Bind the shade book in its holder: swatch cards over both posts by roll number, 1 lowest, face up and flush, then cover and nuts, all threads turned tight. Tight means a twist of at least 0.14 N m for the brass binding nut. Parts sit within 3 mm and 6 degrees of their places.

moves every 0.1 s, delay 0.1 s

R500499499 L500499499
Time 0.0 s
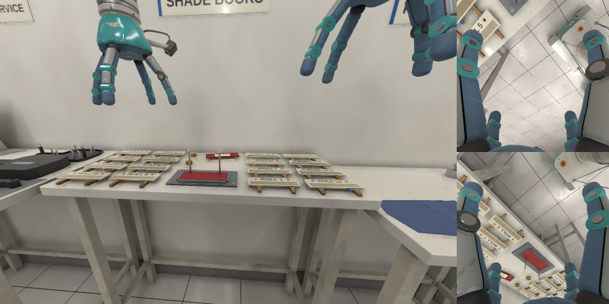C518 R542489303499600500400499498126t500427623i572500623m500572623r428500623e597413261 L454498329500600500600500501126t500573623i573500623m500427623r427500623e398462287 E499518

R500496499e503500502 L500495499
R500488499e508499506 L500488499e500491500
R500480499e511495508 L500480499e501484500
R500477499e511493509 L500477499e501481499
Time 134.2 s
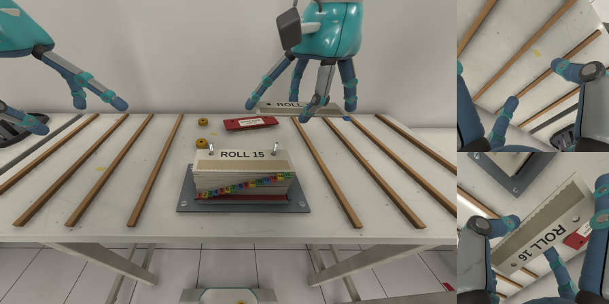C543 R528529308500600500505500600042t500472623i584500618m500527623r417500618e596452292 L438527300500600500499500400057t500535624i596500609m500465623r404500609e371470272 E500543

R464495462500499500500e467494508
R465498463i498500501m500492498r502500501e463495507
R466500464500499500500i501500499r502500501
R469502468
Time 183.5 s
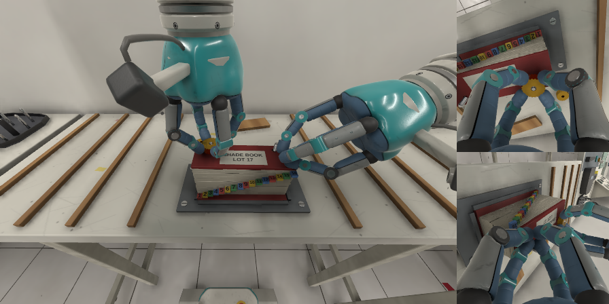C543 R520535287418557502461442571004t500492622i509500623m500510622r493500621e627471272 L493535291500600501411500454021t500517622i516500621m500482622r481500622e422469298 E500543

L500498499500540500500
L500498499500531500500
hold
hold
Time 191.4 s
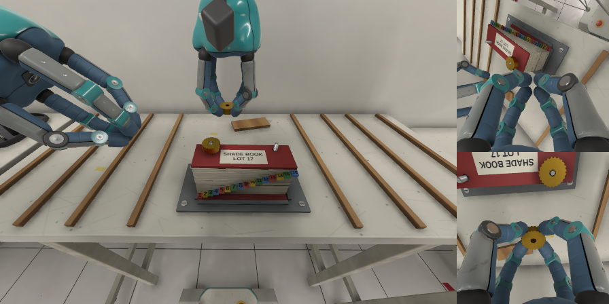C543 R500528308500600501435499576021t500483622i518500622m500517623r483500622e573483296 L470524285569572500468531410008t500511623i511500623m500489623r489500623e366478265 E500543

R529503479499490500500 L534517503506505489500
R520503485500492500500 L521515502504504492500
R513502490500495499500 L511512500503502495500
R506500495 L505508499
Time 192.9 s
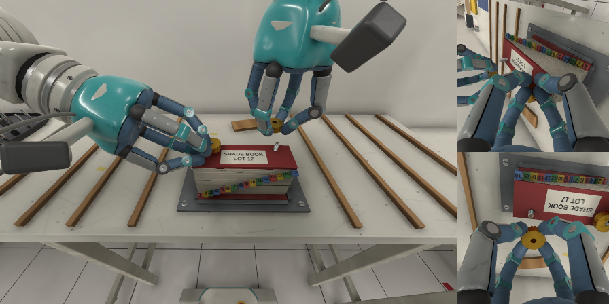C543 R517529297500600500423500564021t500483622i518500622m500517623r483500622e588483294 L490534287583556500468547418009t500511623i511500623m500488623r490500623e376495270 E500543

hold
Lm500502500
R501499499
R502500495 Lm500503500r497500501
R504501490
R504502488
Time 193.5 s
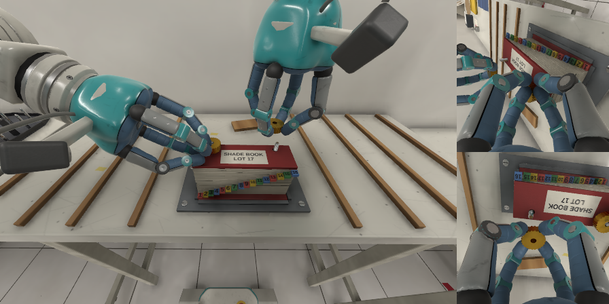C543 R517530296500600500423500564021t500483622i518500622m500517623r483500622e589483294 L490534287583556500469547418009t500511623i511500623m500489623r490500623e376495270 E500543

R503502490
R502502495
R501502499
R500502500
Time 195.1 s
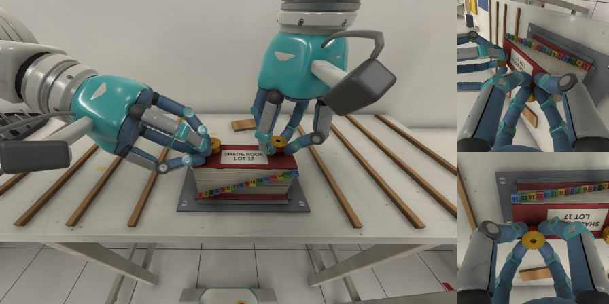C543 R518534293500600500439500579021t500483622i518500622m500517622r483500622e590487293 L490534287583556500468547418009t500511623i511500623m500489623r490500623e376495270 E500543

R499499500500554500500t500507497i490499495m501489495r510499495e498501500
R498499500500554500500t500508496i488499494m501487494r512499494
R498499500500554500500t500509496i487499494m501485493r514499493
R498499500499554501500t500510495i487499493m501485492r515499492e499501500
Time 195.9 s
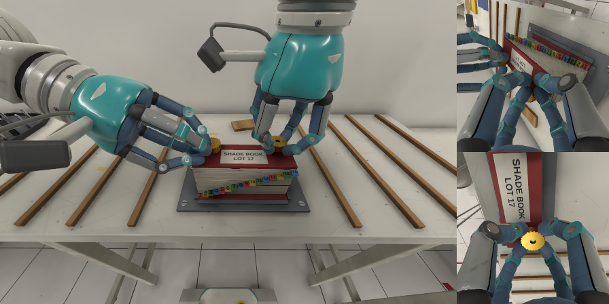C543 R517535293501600500582500558021t500483622i517500622m500518622r482500622e589489292 L490534287583556501469547418009t500511623i511500623m500489623r489500623e376495270 E500543

R498499502500554501500e500496501
R498498502500554500500
R499499502500555500500e499500500
R499499502501554501500e501496501 Lm500505498
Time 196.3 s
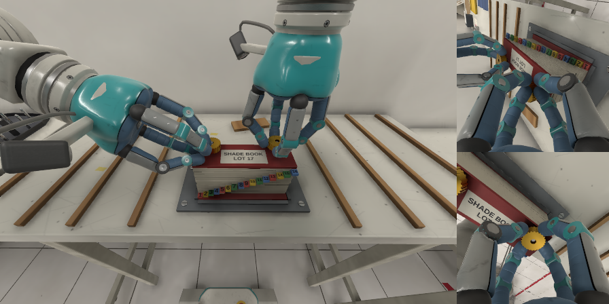C543 R517535293500600499598499480021t500484622i517500622m500518622r483500622e589490292 L490534287583556501469547418009t500511623i511500623m500489623r489500623e376495270 E500543

R499498502501554500500 Le502499503
R500498502500554500500
R500499502500554501500e501499500
R500499501500554500500 Lr496500502
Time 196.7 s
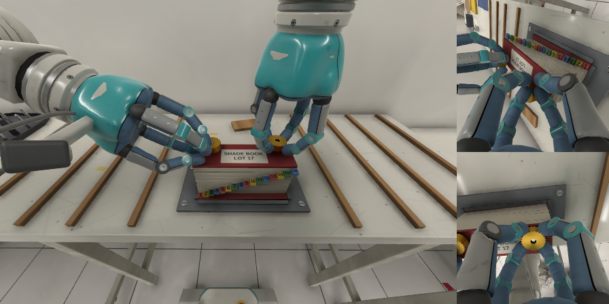C543 R518535293500600500562500421021t500484622i517500622m500518622r483500622e589490292 L490534287583556501469547418009t500511623i511500623m500489623r489500623e376494271 E500543

R501498501500554500500
R501499501500555500500e501499500
R501499501500554500500e502492502
R501499501500554500500t500509496i486499494r514499494
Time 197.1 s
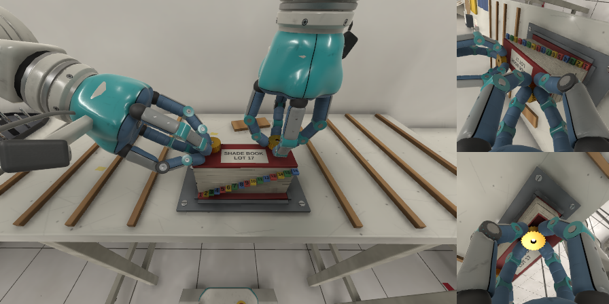C543 R518535293500600500476500403021t500483622i518500622m500518622r483500622e589490292 L490534287583556501468547418009t500511623i511500623m500489623r489500623e376494271 E500543

R501499500500554500500 Lm500506498
R501499500500554500500
R501499500500551500500
R501499500500532500500
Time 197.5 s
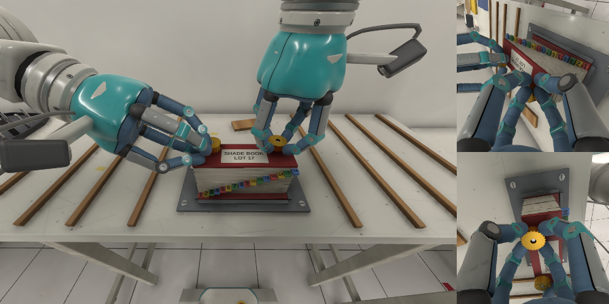C543 R518534293500600500413500450021t500483622i518500622m500518622r483500622e589492291 L490534287583556501468547418009t500511623i511500623m500489623r489500623e376494271 E500543

R501499500500512500500
hold
hold
Rt500507497i490500495m500488494r511500495
R501498500500496500500t500502499i496500498m500496498r504500498 Lm500507498r495500502
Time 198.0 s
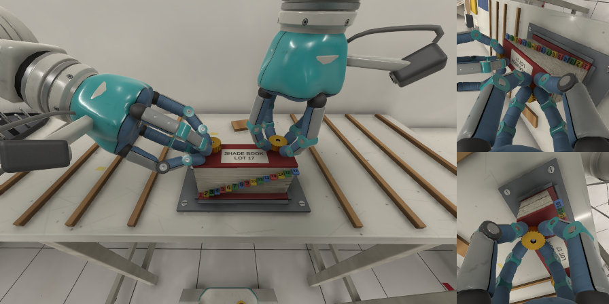C543 R518534293500600500405500468021t500483622i517500622m500518622r483500622e589494291 L490534287583556501468547418009t500511623i511500623m500489623r489500623e376494271 E500543

R501497500500477500500t500499500i501500500m500501500r499500500
R501497501500456500500t500498500i502500500m500502500r498500500
R500498501500446500500t500497500i503500500m500503500r497500500 Lm500507497
R500498501500444500500t500496500i504500500m500503500r496500500 L499507499
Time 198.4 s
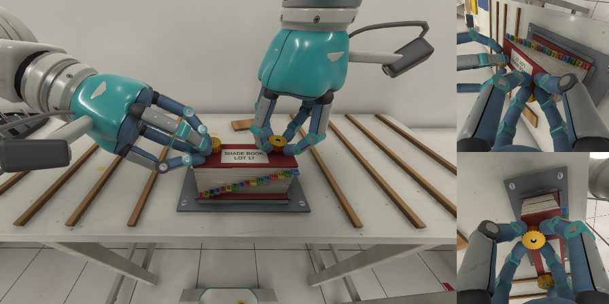C543 R518534293500600500416500446024t500482623i519500623m500520623r481500623e590491291 L490534287583556501469547418009t500511623i511500623m500489624r489500623e376494271 E500543

R500499500500444500500t500493500i506500500m500506500r494500500
R499499500500445500500m500504500
R499499500501444500500m500503500r496500500
R499499500501444500500
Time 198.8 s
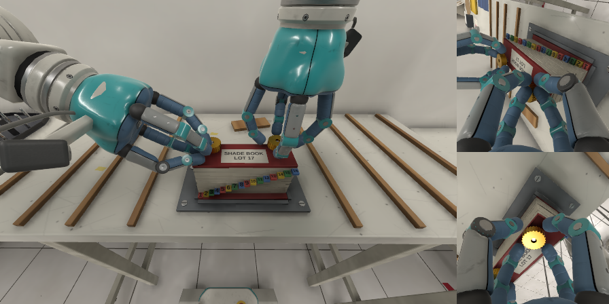C543 R518534293500600500493500400037t500475623i525500623m500525623r476500623e590486293 L490534287583556501469547418009t500511623i511500623m500489623r489500623e376494271 E500543

R500499500500444500500
R500499500500444500500
R500499500500444500500
R499499499500445500500
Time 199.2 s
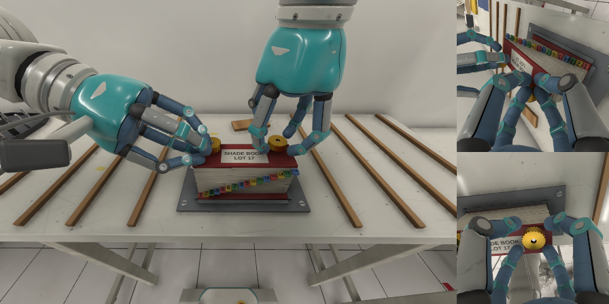C543 R518534294500600500561500421039t500474623i526500623m500526623r474500623e590482294 L490534287583556500469547418009t500511623i511500623m500489623r489500623e376494271 E500543

R499499499500445500500
R500499499500444500500
R500499499500444500500
R500499499500444500500
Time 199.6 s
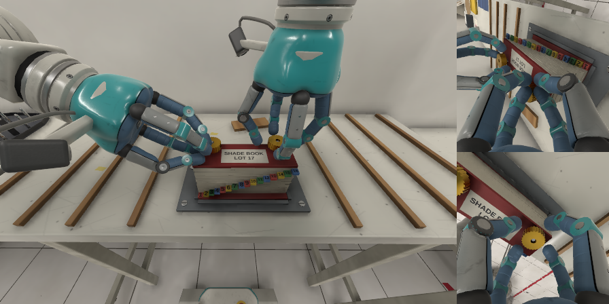C543 R517534293500600500600500503039t500474623i526500623m500526623r474500623e589479295 L490534287583556500468547418009t500511623i511500623m500489623r489500623e376494271 E500543

R500499499500444500500
R500499499500444500500 Lm500508496r495500501
R501499499500445500500
R501499500500445500500
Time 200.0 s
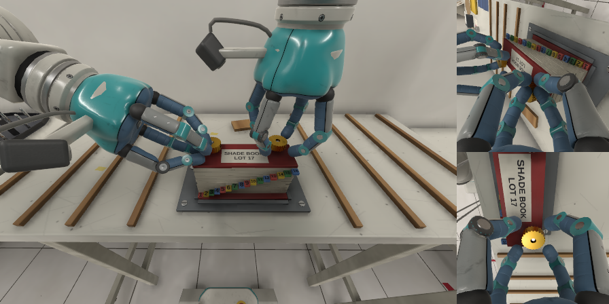C543 R517534293500600500564500577039t500474623i526500623m500526623r474500623e589475295 L490534287583556500468547418009t500511623i511500623m500489623r489500623e376494271 E500543

R501499500500444500500
R501499500500444500500
R500499500500445500500
R500499500500444500500 Lr495500503
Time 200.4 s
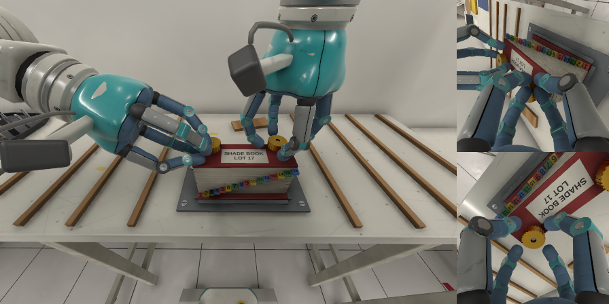C543 R518534293500600500487500599039t500474623i526500623m500526623r474500623e589473295 L490534287583556500468547418009t500511623i511500623m500489623r489500622e376494271 E500543

R501499500500445500500
R501499500500445500500
R501499500500444500500
R501499500500448500500t500503500i497500500m500496500r504500500
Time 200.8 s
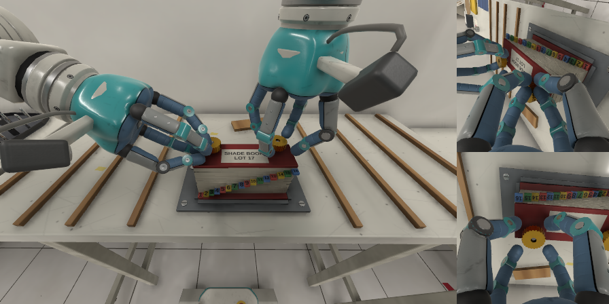C543 R518534293500600500418500558039t500474623i526500623m500526623r474500623e589470296 L490534287583556500468547418009t500511623i511500623m500489623r490500623e376494271 E500543

R500499500500469500500t500511500i489500500m500488500r511500500 Lm500509497
Rr511500500
Rt500501500i497500500m500496499r503500499
R500500500500504500500t500503498i494500497m500492496r507500496
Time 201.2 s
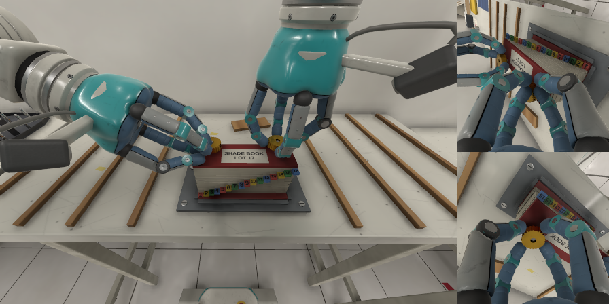C543 R518534293500600500401500513024t500482623i519500623m500519624r481500623e589469296 L490534287583556500468547418009t500511623i511500623m500489623r489500623e376494271 E500543

R500500500500523500500t500508495i488500493m500486492r513500493 Lr495500502
R500500499500544500500t500510495i486500492m500484491r515500492 Lm500509496
R500499499500554500500t500508496i487500493m500485492
R500499499500556500500i488500494m500485493r514500493
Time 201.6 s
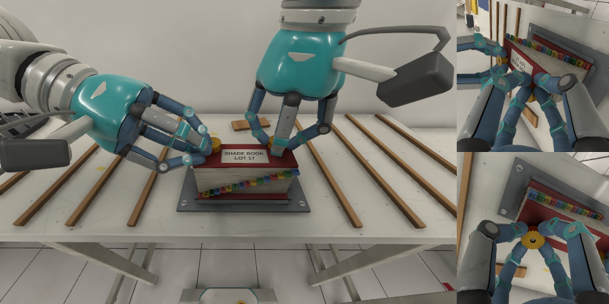C543 R518534293500600500410500544021t500483622i517500621m500518622r482500622e589470296 L490534287583556500469547418008t500511623i511500623m500489623r489500623e376494271 E500543

R500499500500556500500
R500499500500556500500
R499499500500556500500
R499499500500556500500
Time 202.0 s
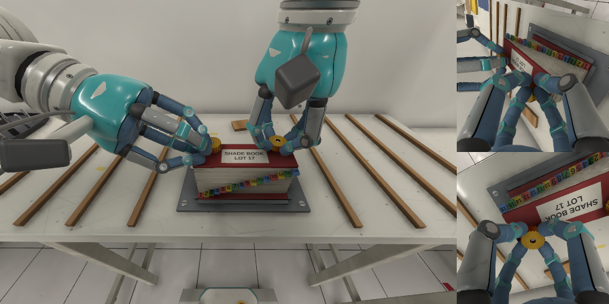C543 R518534293500600500473500596021t500483622i517500621m500518622r482500622e589473295 L490534287583556500469547418008t500511623i511500623m500489623r489500623e376494271 E500543

R499499500500556501500
R499499500500555501500
R499499500500556500500
R499499500500556500500
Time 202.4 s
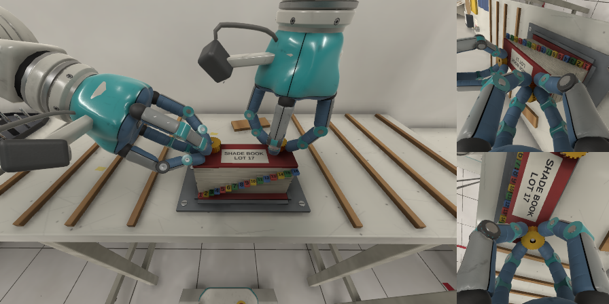C543 R518534293500600500544500590021t500483622i517500621m500518622r482500622e590476295 L490534287583556500469547418008t500511623i511500623m500489623r489500623e376494271 E500543

R499499501500556500500
R499499501500556501500
R499499501500556501500 Lm500509495r495500501
R500499501500556500500e500504499
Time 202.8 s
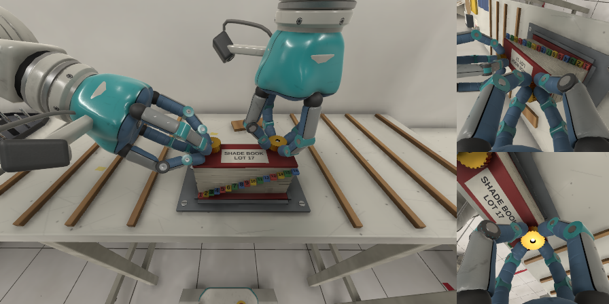C543 R518534293500600500596500527021t500483622i517500621m500518622r482500622e590479294 L490534287583556501469547418008t500511623i511500623m500489623r489500623e376494271 E500543

R500499501500556500500
R500499501500555500500
R500499501500555500500
R500499501500556500500 Lm500509496
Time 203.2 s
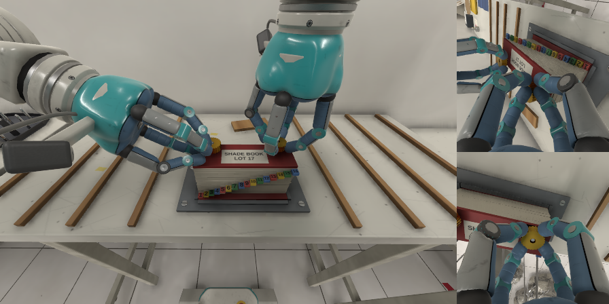C543 R518535293500600500579500439021t500483622i517500621m500518622r482500622e590482294 L490534287583556501469547418009t500511623i511500623m500489623r489500622e376494271 E500543

R500499501500556500500
R500499501500556500500 Lr495500503
R500499501500556500500
R501499500500556500500
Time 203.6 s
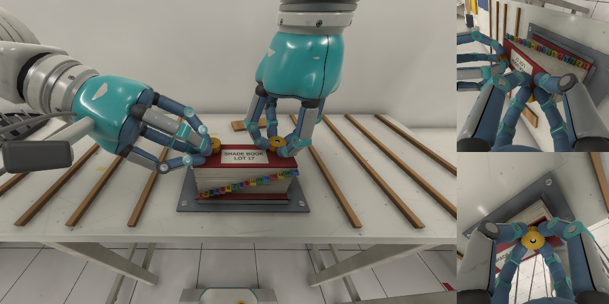C543 R518535293500600500508500400021t500483621i517500621m500518622r482500622e590486293 L490534287583556501469547418009t500511623i511500623m500489623r489500623e376494271 E500543

R501499500500556500500
R501499500500556500500
R500499500500556500500 Lr494500502
R500499500500552500500 Lm500510496
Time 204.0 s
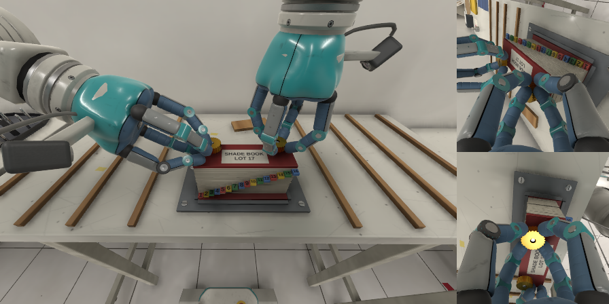C543 R518535293499600500432500427021t500483622i517500621m500518622r482500622e590491291 L490534287583556500468547418009t500511623i511500623m500489623r490500623e376494271 E500543

R500499500500533500500
hold
hold
hold
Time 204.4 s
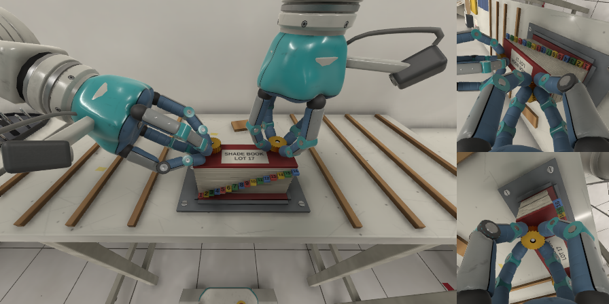C543 R518535293500600500405500469021t500483622i517500621m500518622r482500622e589495290 L490534287583556500468547418009t500511623i511500623m500489623r489500623e376494271 E500543

R501498500t500504499i494500498m500492497r507500497
R501497500500496500500t500501500i499500500m500499500r501500500
R500498501500477500500t500499500i501500500m500501500r499500500
R500498501500457500500t500497500i503500500m500502500r498500500
R500498501500447500500t500496499i503500499m500503499r496500499
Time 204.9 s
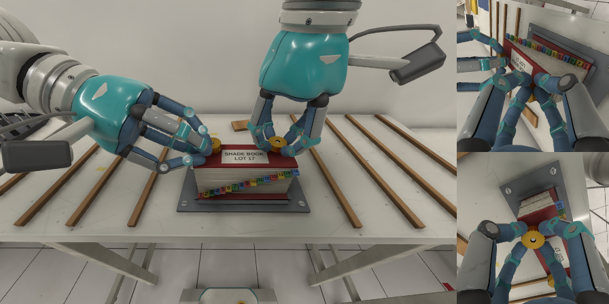C543 R518534293500600500410500455024t500482622i519500622m500520623r481500622e589493291 L490534287583556500469547418008t500511623i511500623m500489623r489500623e376494271 E500543

R500499500500444499500t500494500i505500500m500505499r495500500
R500499500500444500500t500495501i505500501m500505500r495500501
R500499500500444500500t500496501i505500501r496500501
R499499500500445500500r497500501
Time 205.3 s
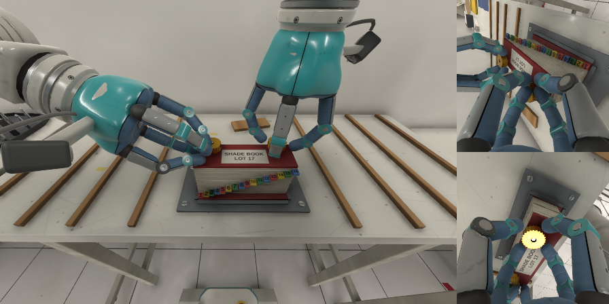C543 R518534293500600500471500404034t500476622i523500622m500524622r477500622e590488292 L490534287583556500469547418008t500511623i511500623m500489623r489500623e376494271 E500543

R499499500500445500500
R500499500500444500500t500499500m500501500
R500499500501444500500
R499499500501444500500
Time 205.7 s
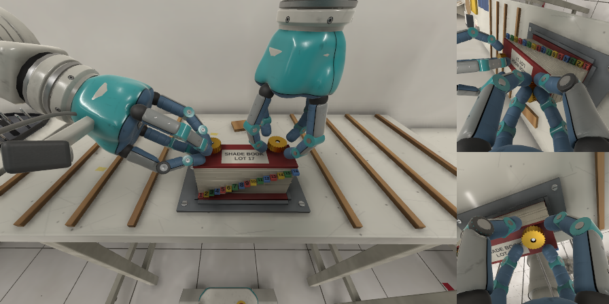C543 R518534293500600500542500409038t500474623i526500623m500526623r474500623e590484294 L490534287583556500469547418008t500511623i511500623m500489623r489500623e376494271 E500543

R499499500500444500500
R499499500500445500500
R500500499500445500500
R500499499500444500500
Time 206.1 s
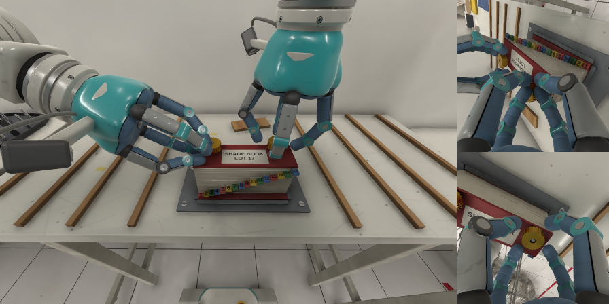C543 R517534293500600500598500480039t500474623i526500623m500526623r474500623e590480294 L490534287583556500469547418008t500511623i511500623m500489623r489500623e376494271 E500543

R500499499500444500500
R500499499500444500500
R500499499500445500500
R501499499500444500500
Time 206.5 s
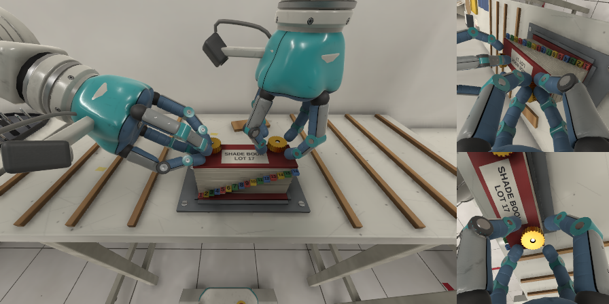C543 R517534293500600500580500559039t500474623i526500623m500526623r474500623e589476295 L490534287583556500469547418008t500511623i511500623m500489623r489500623e376494271 E500543

R501499499500445500500
R501499500500445500500
R501499500500445500500
R501499500500444500500
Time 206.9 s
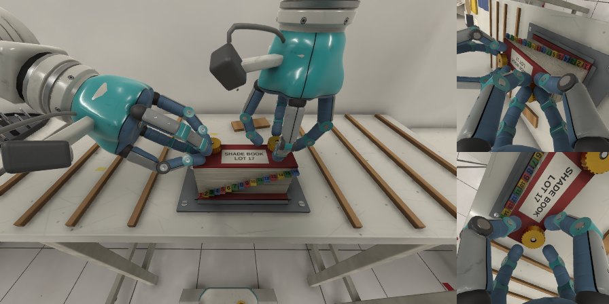C543 R518534293500600500521500598039t500474623i526500623m500526623r474500623e590474295 L490534287583556500469547418008t500511623i511500623m500489623r489500623e376494271 E500543

R500499500500444500500
R500499500500444500500
R501499500500445500500
R501499500500445500500
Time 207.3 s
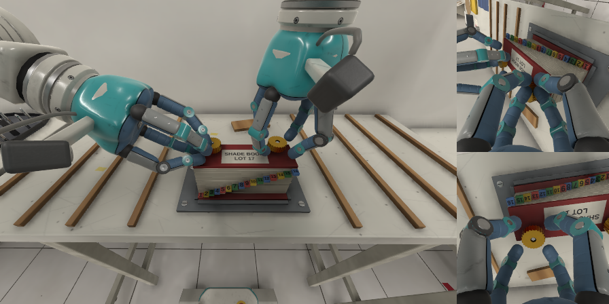C543 R518534293500600500433500574039t500474623i526500623m500526623r474500623e589471296 L490534287583556500469547418008t500511623i511500623m500489623r489500623e376494271 E500543

R501499500500448500500t500503500i497500500m500497500r504500500
R500499500500469500500t500511500i489500500m500489500r512500500
R500499500i489500500m500489500
Rt500501500i497500499m500497499r504500499
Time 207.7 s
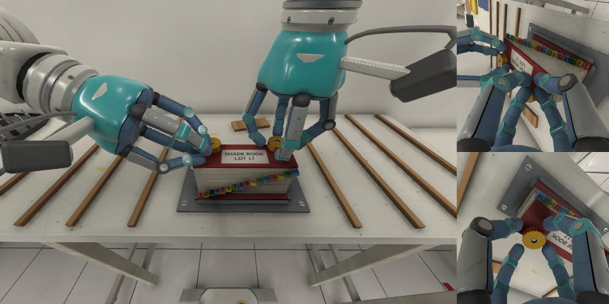C543 R518534293500600500401500515032t500478623i523500623m500523623r478500623e590469296 L490534287583556500469547418008t500511623i511500623m500489623r489500623e376494271 E500543

R500499500500504500500t500503498i493500497m500492496r508500496
R500500500500524500500t500506496i489500494m500487493r513500493
R500500500500544500500t500509496i486500493m500485493r515500492
R500499499500553500500
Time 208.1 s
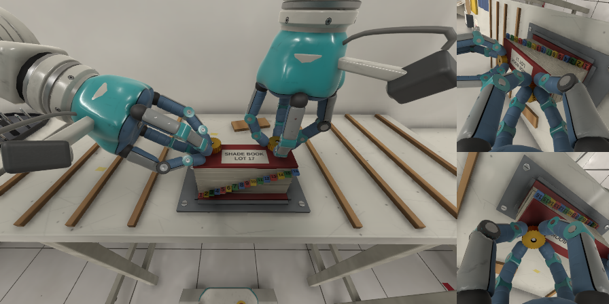C543 R518534293500600500404500529022t500483622i518500622m500519622r482500623e590470296 L490534287583556500469547418008t500511623i511500623m500489623r489500623e376494271 E500543

R500499499500556500500t500504498i491500496m500490496r510500495
R500499500500556500500 Lm500510495
R499499500500556500500
R499499500500556500500r510500496
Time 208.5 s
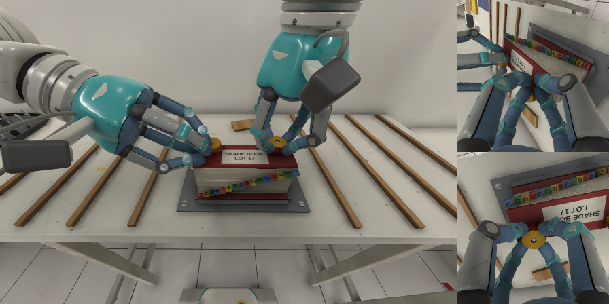C543 R518534293500600500447500585022t500483621i518500622m500519622r483500622e590473295 L490534287583556500469547418008t500511623i511500623m500489623r489500623e376494271 E500543

R499499500500556500500
R499499501500556500500
R500499501500556500500
R500499501500556500500
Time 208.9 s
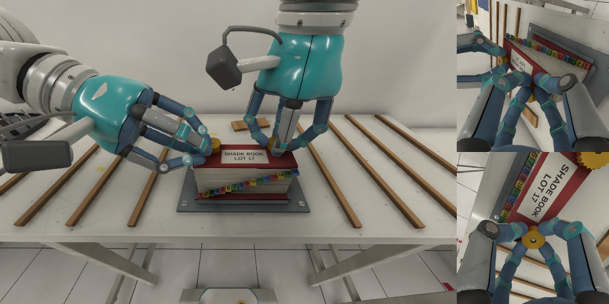C543 R518535293500600500527500596022t500483621i517500622m500519622r482500623e589475295 L490534287583556500469547418008t500511623i511500623m500489623r489500623e376494271 E500543

R500499501500555500500
R500499501500556500500
R500499501500556500500
R500499501500555500500r512500495
